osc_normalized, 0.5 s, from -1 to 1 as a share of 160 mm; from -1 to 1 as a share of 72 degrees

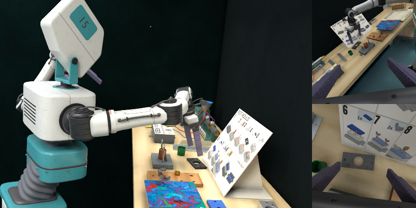R 633 -143 988, 28 -10 -96, -34 -94 0, 128. L 314 341 1199, 42 -77 -48, -91 -35 -22, 128. Base. Camera -412 -1364 1493, 54 82 -19, 84 -54 8

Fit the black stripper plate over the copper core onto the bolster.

[0.001, 0.003, -0.259, -0.003, 0.000, 0.005, -1.00, 0.000, 0.000, 0.000, 0.000, 0.000, 0.000, -1.00, 0.000, 0.000, 0.000]
